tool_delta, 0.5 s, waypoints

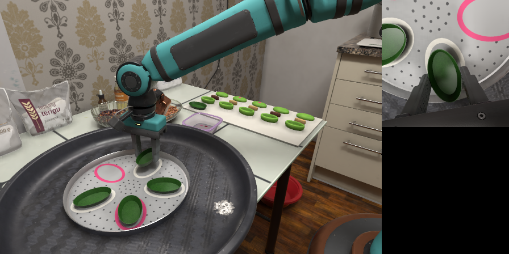R -127 399 598, 0 100 1, -92 -1 39, 45. Camera 449, -1 46 89, 100 2 0

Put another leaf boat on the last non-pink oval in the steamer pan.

R500500526501500499498
